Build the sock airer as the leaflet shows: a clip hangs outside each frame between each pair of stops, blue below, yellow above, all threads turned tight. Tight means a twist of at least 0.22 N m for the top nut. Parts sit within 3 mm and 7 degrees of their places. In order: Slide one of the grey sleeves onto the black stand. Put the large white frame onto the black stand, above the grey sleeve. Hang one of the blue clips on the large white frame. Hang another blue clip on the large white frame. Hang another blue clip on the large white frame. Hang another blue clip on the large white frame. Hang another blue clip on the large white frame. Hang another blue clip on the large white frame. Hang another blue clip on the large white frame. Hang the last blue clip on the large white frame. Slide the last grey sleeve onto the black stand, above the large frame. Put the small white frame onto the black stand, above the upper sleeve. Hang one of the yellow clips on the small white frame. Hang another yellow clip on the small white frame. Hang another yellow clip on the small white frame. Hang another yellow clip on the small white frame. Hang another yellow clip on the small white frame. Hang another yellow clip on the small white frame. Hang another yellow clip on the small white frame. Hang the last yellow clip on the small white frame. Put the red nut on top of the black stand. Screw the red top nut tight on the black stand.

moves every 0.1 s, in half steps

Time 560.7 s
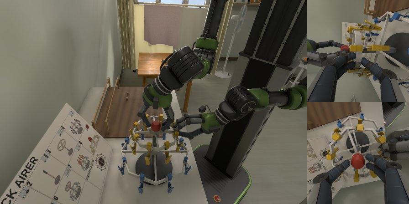C535 R506599357500600500600500495036t500473646i512526647m488526646e558570431 L527608360404525489525597503009t500514644i512488646m488488646e659578388

R501498502498388501500
R501498502498388501500
R501498502498390501500
R501498502498418501500
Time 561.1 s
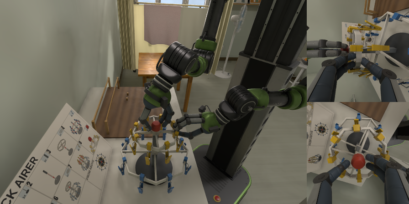C535 R506599357500600500586500552037t500472646i512526647m488526646e559573439 L527608360404525489525597503009t500514644i512488646m488488646e659578388

R498498501498454501500
hold
hold
hold
